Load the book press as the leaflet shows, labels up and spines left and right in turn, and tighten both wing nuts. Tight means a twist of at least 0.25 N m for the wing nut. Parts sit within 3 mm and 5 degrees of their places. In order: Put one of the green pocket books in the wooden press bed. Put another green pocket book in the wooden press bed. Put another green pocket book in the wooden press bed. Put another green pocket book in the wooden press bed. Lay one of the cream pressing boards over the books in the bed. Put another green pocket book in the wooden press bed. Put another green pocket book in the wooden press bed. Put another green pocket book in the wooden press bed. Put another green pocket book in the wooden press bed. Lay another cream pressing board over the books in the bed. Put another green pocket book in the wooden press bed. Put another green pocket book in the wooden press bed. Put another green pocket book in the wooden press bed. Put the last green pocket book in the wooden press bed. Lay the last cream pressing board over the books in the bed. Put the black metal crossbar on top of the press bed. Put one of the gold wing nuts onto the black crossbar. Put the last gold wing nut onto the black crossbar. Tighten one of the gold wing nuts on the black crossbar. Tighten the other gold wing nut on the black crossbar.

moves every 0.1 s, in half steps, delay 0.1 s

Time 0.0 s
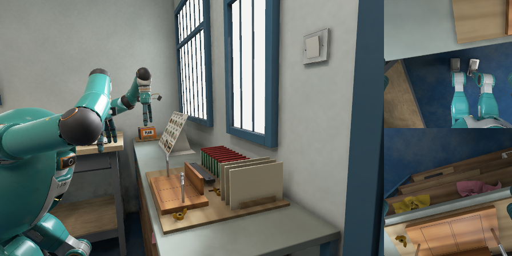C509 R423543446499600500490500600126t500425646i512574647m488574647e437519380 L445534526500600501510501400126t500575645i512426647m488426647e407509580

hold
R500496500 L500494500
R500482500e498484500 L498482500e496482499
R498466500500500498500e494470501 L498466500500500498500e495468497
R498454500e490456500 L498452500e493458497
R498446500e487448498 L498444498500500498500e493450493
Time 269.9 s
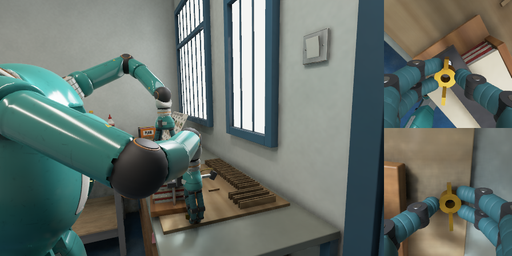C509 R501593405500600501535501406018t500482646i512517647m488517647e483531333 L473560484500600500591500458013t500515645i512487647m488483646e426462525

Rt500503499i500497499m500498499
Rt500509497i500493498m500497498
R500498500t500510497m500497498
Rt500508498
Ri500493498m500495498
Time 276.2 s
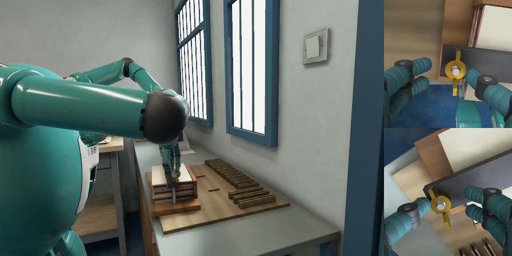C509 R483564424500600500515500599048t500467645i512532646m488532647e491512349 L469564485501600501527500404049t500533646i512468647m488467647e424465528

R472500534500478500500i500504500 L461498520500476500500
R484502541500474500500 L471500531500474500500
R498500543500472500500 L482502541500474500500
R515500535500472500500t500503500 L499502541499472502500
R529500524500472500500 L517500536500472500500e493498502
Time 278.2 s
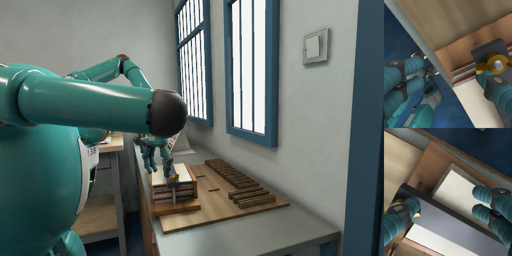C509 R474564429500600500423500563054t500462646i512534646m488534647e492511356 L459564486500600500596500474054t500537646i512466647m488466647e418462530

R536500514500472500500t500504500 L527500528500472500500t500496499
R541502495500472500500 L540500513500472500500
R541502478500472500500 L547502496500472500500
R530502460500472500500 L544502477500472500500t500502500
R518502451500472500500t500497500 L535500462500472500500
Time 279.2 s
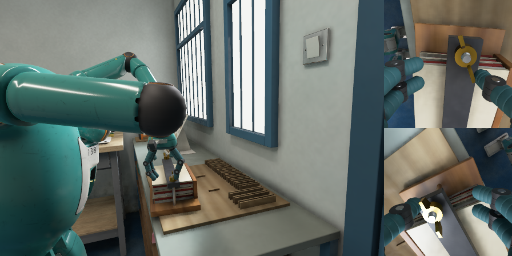C509 R476565415500600500401500512055t500462645i512534646m488534647e491508341 L467565474500600500596500529055t500538646i512466647m488466647e431460520

R456500509500474500500t500502500 L457500490500472500500
R468500524500472500500 L462500508500472500500t500497499
R483500533500472500500t500505500 L471500523500472500500t500496499
R500500537500472500500t500505500 L486500536499472502500t500495499e470516533
R517498536500472500500t500504500 L503502542499472502500e473520532
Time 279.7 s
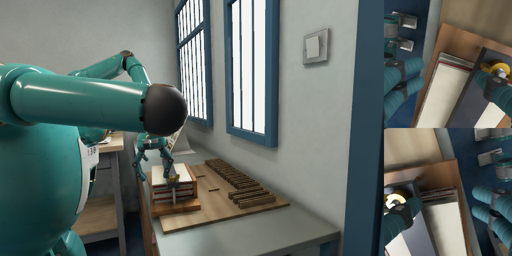C509 R471565420500600500401500488051t500465645i512534646m488534647e492509349 L460564477500600500586500551052t500535645i512466647m488466647e425460524

R535500524500472500500 L523502537500472500500t500498500
R545500508500472500500 L538500527500472500500
R547502488499474502500t500498500 L547502509500472500500t500502501
R545502473500472500500t500496500 L552502494500472500500t500504501
R534502460500472500500 L546500475500472500500
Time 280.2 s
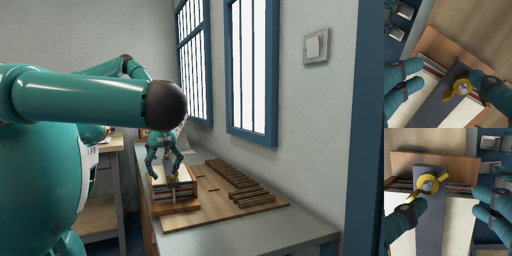C509 R481565421500600500407500462048t500468645i512534646m488534647e492507347 L469565482500600500569500572049t500532645i512466647m488466647e427462524

R520502450498472499500t500495500 L538500461500472500500t500504500
R502500449500472500500 L522500452500472500500t500503500
R484500452500474500500 L506500450500474500500
R470500465500474500500 L488500455501474498500
R462500479500472500500t500502500 L474500466498472499500t500498500
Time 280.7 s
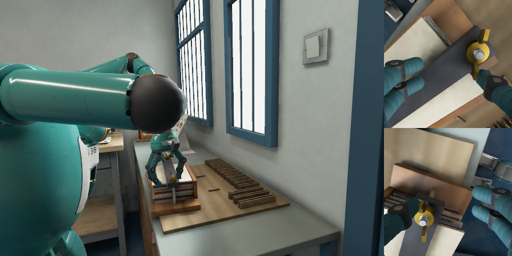C509 R480565408500600501422501437056t500461645i512534646m488534647e490506334 L473565470500600501545499589056t500539646i512466647m488466647e436461516

R461500498498472499500t500504500 L466500482498472499500t500497500e496480491
R465502515498472501500t500505500 L463502500500472500500t500496500e490482499
R477500531499472502500t500505500 L468502518500472500500t500495500
R491500539500472500500t500503500 L476500533499472502500
R512500541500472500500t500501500 L495500542499472502500t500498500
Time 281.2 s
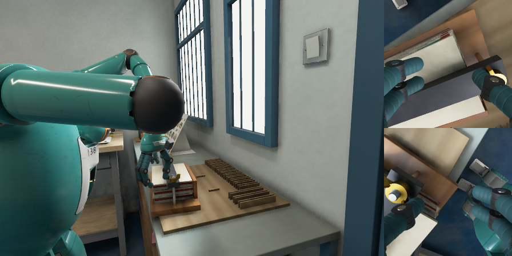C509 R474565413500600500439500421050t500467645i512534646m488534647e491506340 L465565472500600500523500597050t500533646i512466647m488466647e432458517

R527500537500472500500 L512502545500472500500
R541500524500472500500t500498500 L531502540500472500500t500502500
R552500508500472500500t500497501 L541502530500472500500t500504500
R551502489500472500500t500496501 L551500512500472500500t500505500
R544498475500474500500t500494501i500502501m500502500 L549498495500476500500t500507500i500498500m500498500
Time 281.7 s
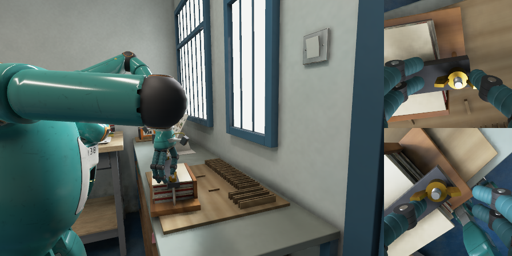C509 R484565417500600500463500407050t500467646i512534646m488534647e492505343 L473565480500600500496500600050t500533645i512466647m488466647e431460519

R526484482500486500500t500494500i500502500 L531484492501486498500t500506500
R507472496t500500499i500496501m500495500 L507470498t500501500i500505500m500504500
R495472511t500500499i500488500m500488500 L492470508t500499500i500512500m500512500
R495482519i500488500m500488500 L487484517t500500501i500512500
R497494520500500500500t500502500i500499499m500499499 L489494518t500499500i500504500m500504500
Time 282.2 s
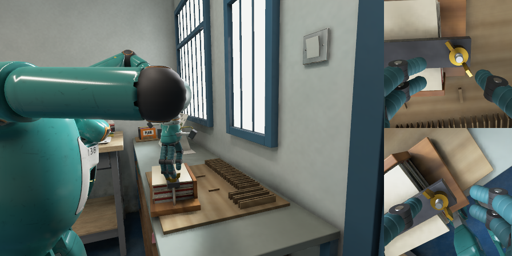C509 R487560418500600500469500405046t500462645i512525647m488525647e492502342 L475560481501600500490500599047t500539646i512475647m488475647e429458520

R498502516t500512498i500496498m500496498 L492500512t500489499i500504499m500504499
Rt500503500i500496500m500496500 L496502507t500496500i500504500m500503500
R499500502t500508500i500496500m500496500 Lt500490500m500505500
Rt500509501i500497501m500497501 Lt500495500i500502500m500502500
Rt500508499i500495499m500495499 Lt500484496i500511497m500511497
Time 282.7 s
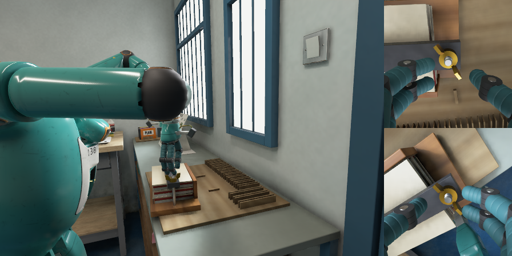C509 R487560419500600500469500405031t500474645i512522646m488522647e492502344 L475560483501600500490500599032t500528645i512479647m488479646e428458521

Rt500518494i500485495m500485495 Lt500497500i500501500m500501500
Rt500527488i500476491m500476491 Lt500496501
R500502500500496500500t500501501i500500501m500500501 L500502500500496500500t500496500i500501500m500502500
R501510498500480500500t500490505i500510504m500510504 L498510499499480502500t500498501i500498501m500498501e509498490
R501520498498464499500 L498520499499466502500
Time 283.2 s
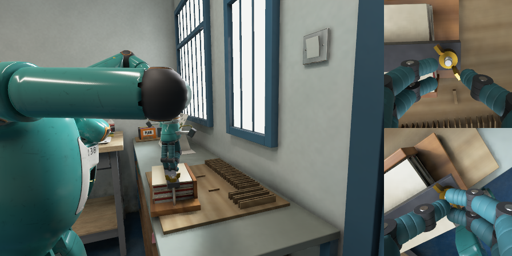C509 R487561419500600500479500402015t500483644i512515645m488515645e492502344 L474561483500600500480500598021t500520645i512482646m488482646e429458520

R501524498498474499500i500508502m500508502 L500524500500474500500
R500522500500498500500 L499524502500498500500t500501500
R498514499502546501500 L501516498498544499500i500499500
R499506496502590499500 L499506496500588500500
R497502495501608498500e499502496 L499500496500608500500
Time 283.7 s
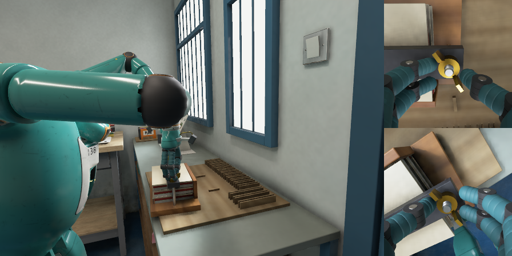C509 R487565419500600500445501416025t500478645i512520646m488520646e492506344 L474566482500600500516500599025t500522646i512479647m488480647e431461521

R495500495500612500500 L498500493500612500500
R497500497502614501500t500501500 L497500495501614498500e498510508
R497500497502614499500 L497500495500614500500t500499500
R495500496501614498500 L495500496500612500500i500501499
R494500498500614500500t500502500 L495500496500612500500
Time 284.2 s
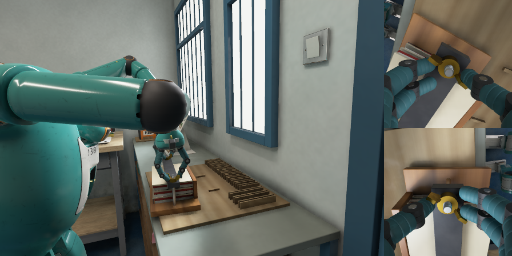C509 R485565418501600500400501508026t500477646i512520646m488521647e492508343 L473566481499600500594501534026t500523646i512479647m488480647e430465524

R494500500502612501500e499506502 L494500498500614500500e496506507
R496500501502612501500 L494500498500612500500t500498500
R495500503500614500500 L494500500501612498500
R495500505500612500500 L495500503500612500500t500498499i500502500
R496500505502612499500m500498500 L495500503500614500500t500498499e494506507
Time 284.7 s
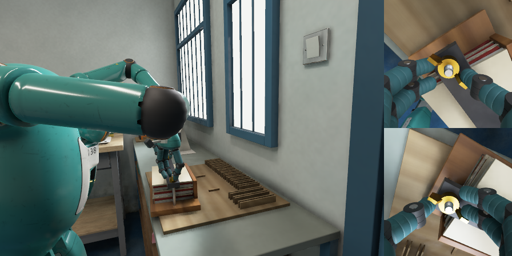C509 R484565419500600499449501586026t500478646i512520646m488522647e491511345 L472566482500600500582500442026t500522646i512478647m488480647e428468526

R496500505502614499500 L495500503500614500500
R498500506502614501500 L496498505500612500500
R500502506502612501500m500497499e498510506 L496500505500612500500i500503499e493506509
R501500504501614498500t500502499 L498500506500614500500t500497499
R503500505501614498500m500497499 L500500506500614500500i500503499
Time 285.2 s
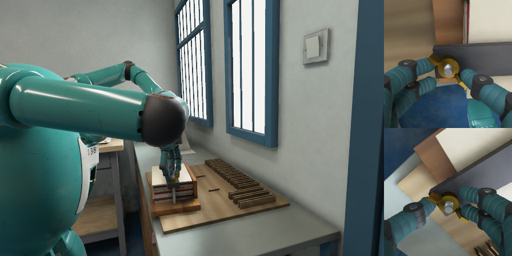C509 R484565420500600500560500580025t500478646i512520646m488522647e491514346 L472566483500600500478500403026t500522646i512478647m488480647e427470528

R505500504502612501500m500496499 L500500506500612500500i500504499e494506507
R504500501502604501500 L503498505501604498500
R502500501501566498500 L501500502500566500500
L499500502
R500500500500504500500m500495499 L499498502500504500500i500504499
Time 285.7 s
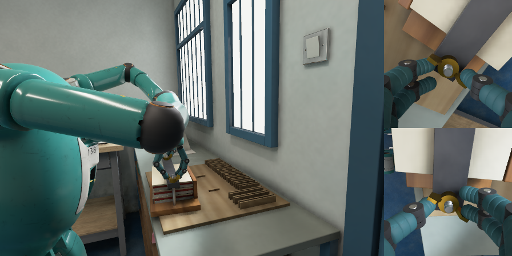C509 R485565421500600500595500531026t500478645i512520646m488522647e490517347 L472566484500600500426500433026t500522646i512479647m488480647e426472529

hold
R500500500500502500500m500495498
R500500500500516500500t500503500 L499500502500514500500t500496499i500504499
R502500499500528500500m500495498 L499500502500528500500
R502500499500522500500 L499500502500522500500i500505499
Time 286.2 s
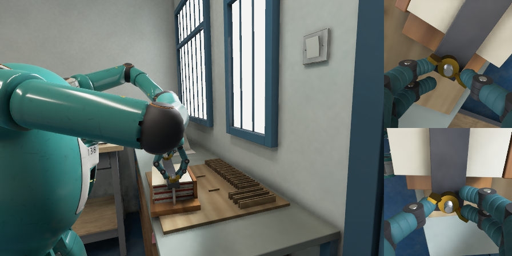C509 R485565421500600500598500519025t500478646i512520646m488521647e490517347 L472566484500600500418500443025t500522646i512479647m488480647e426472530

R500500500
hold
Rm500495499
R500500500500502500500t500502499 L500498500500502500500
R500500500500516500500m500494499 L501498502500514500500i500505498
R500500500500528500500 L501500502500526500500
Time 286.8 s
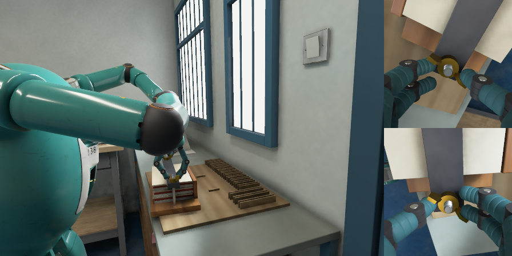C509 R485565421500600500599500513025t500479646i512520646m488521647e490518347 L472566484500600500415500448025t500522646i512479647m488480647e426472530

R500500500500522500500 L500500500500522500500
hold
Rm500494498
hold
hold
hold
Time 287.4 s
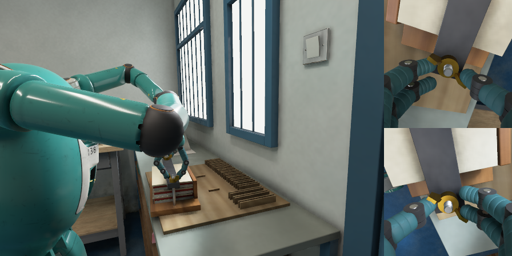C509 R486565421500600500600500503025t500478646i512520646m488521647e490518347 L472566484500600500410500456025t500522646i512480646m488480647e426473530

R501500498500516500500t500502499 L501498502500516500500t500496499e501494498
R501500498500530500500e502498499 L501498502500530500500i500504499
R501500498500522500500 L502500501501522498500
hold
R500498500 L500498500500502500500
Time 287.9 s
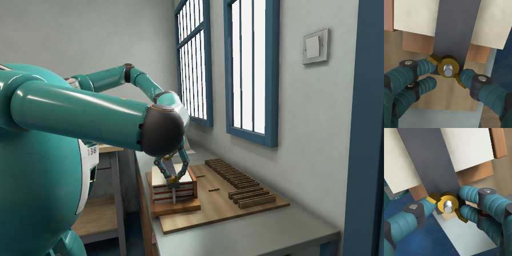C509 R486565421500600500599500490025t500478645i512520646m488521647e490518347 L472566484500600500405500469025t500522646i512480646m488480647e426472530

hold
hold
R501500498501518498500 L500500500500516500500
R501500498501530498500e501492498 L502500501500530500500
R501498498500522500500 L502500501500522500500
hold
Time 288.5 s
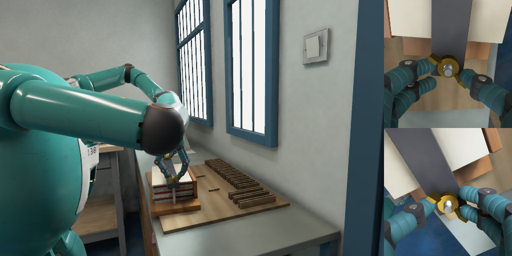C509 R486565421500600500597500476025t500478645i512520646m488521647e490517347 L473566484500600500402500482025t500522646i512480646m488480647e426472530

R500500500
hold
R500500500500504500500 L500498500500504500500
R501500498500516500500 L500500500500516500500
R501500498500528500500 L502500501500528500500
R500500500500522500500 L502498501500522500500
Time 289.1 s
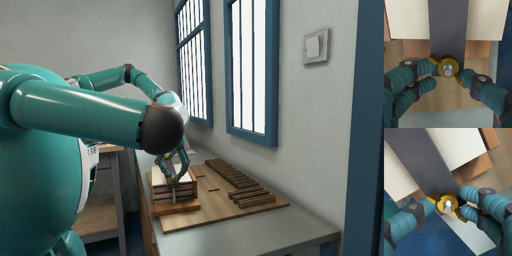C509 R486565421500600500595500468025t500478645i512520646m488520646e490518347 L473566484500600500401500490025t500522646i512480646m488480647e426473530

Rt500503500
L500500500t500496498
hold
R500500500500502500500 L500500500500504500500i500504500
R501500498500516500500 L500500500500516500500
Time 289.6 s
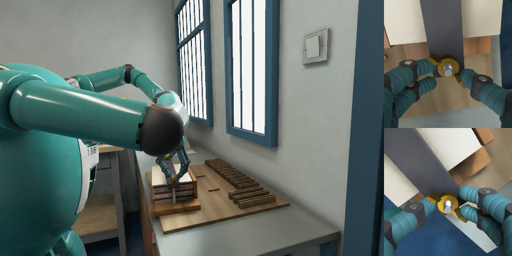C509 R486565421500600500592500460024t500478646i512520646m488520647e490518347 L473566484500600500400500499025t500522645i512479647m488480647e426473530

R501500498500528500500 L502498501500528500500
R501500498500522500500 L502500501500522500500
Rt500503499 L500500500t500494499
Lt500493498i500506498
Lt500492498
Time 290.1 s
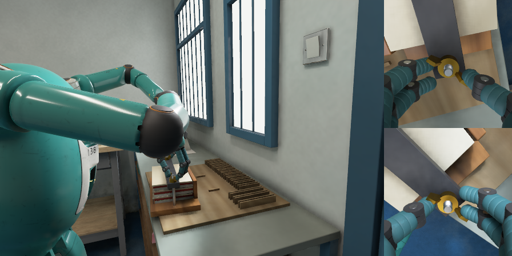C509 R486565421500600501586500450025t500478646i512520646m488521647e490519347 L473566484500600500400500507028t500524646i512478648m488480647e426473530

R500500500498504499500 L500500500500506500500i500507497
R501500498498518499500m500493498 L500500500500498500500t500492498
R501500498500530500500 L500500500500492500500t500492498i500508497
R501500498500522500500t500505498 L500500500500494500500t500492498
R501500498500512500500 Lt500492498i500508498
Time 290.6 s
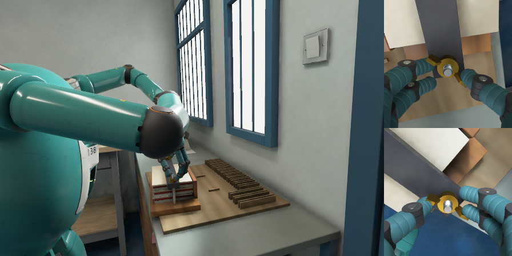C509 R487565421500600500581500441029t500476646i512520646m488524647e490519347 L473566484500600500400500501026t500522646i512478647m488480647e426473530

Rm500489497 Li500508498
Rt500505498m500493498
R500500500500504500500t500507498i500497499 L502498501500496500500i500509498
R498500501500472500500t500511496i500494498m500491497 L499498502500464500500e501490496
R498496501500444500500t500516495i500490497m500488496e504482499 L498494501500436500500
R499480502500458500500t500513496 L498480499500452500500i500506498
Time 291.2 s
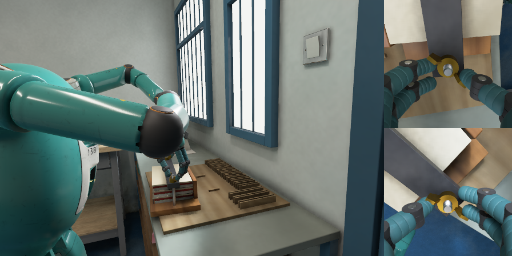C509 R486565421500600500590500456022t500480644i512517645m488522646e490518347 L473566484500600500402500482021t500519645i512483646m488480647e426472530

R502460501500486500500t500505498i500497499m500493498e508462500 L499464502500482500500t500499499i500500499m500497500
R502446494t500497501i500503501m500501501e510448494 L498450508t500503500i500496500
R504440485t500489503i500509502m500509502e509436484 L496440515t500507502i500492502m500498500
R509436467t500481503i500518502m500518502e503440466 L490436535t500515502i500485502m500491500
R512440449t500492502i500508502m500506501 L486440550t500507501i500493501m500498500
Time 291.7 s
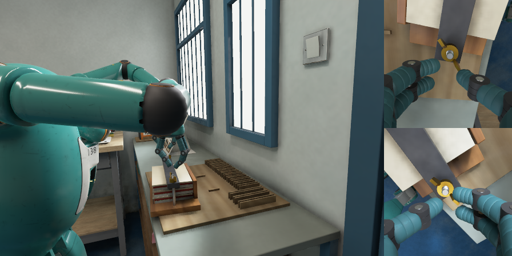C509 R487553418501600500595500468019t500482644i512516645m488519646e492503343 L472553487500600500406500467024t500520645i512481646m488477647e418466532

R514442444t500489501i500512501m500510501e495458445 L485442556t500512500i500488500m500491500
R512444447t500496500i500505500m500503500e492444446 L487444555t500503500i500497500m500498500
R510454457t500487500i500513500m500512500e491452458 L490456545t500510500i500489500m500490500
R508470471t500485500i500515500m500514500e491474473 L492472529t500513500i500487500m500486500
R504486485 L498486514502500501500
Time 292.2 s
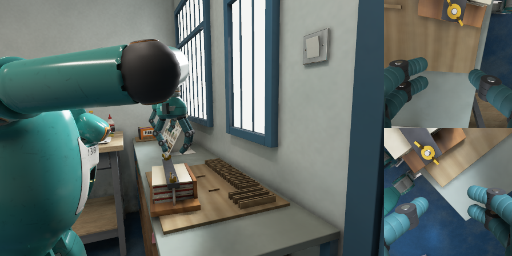C509 R490539405500600500595500468049t500466645i512532646m488533647e490492330 L468539500500600499406500467049t500534646i512468647m488468647e405463537

Rt500493500 L501494504i500492500
hold
hold
hold
hold
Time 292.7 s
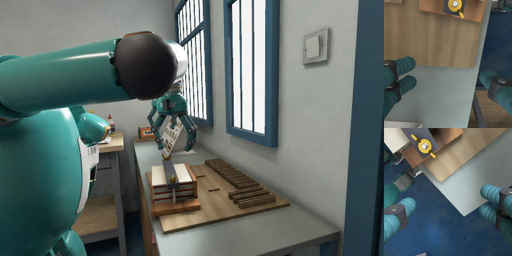C509 R490537404500600500595500468069t500456645i512542646m488542647e489492330 L468538501500600500405500467069t500544646i512457647m488457647e405463536

hold
hold
hold
hold
hold
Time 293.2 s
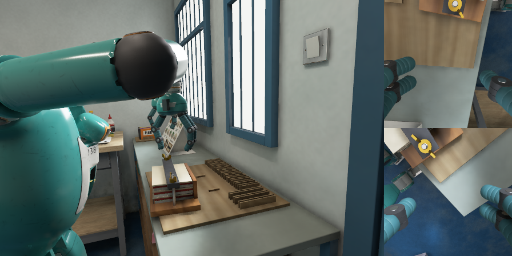C509 R490537404500600500595500468069t500456645i512542646m488542647e489492330 L468538501500600500405500467069t500544646i512457647m488457647e405463536

done
